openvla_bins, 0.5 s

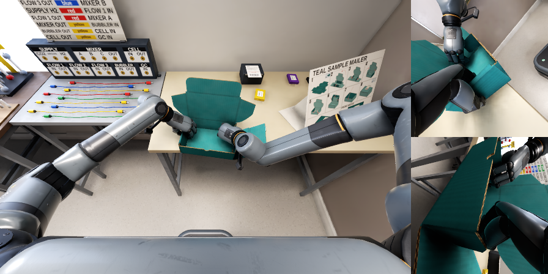R 112 -14 726, 34 -8 94, -87 -42 28, 0, tips 17 34 123, 24 47 124, 6 48 124, -13 48 121. L -93 -9 731, 1 42 91, -99 -11 6, 13, tips 17 -35 122, 25 -64 124, 6 -65 124, -14 -68 120. Base. Head 0 55. Camera 1482, 0 -57 -82

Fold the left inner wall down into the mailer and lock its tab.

128 128 128 128 128 128 0 128 128 128 128 128 128 128 128 128 128 128 128 125 128 129 142 132 125 0 129 123 126 128 132 127 128 132 127 128 130 128 128 128 128 128 128
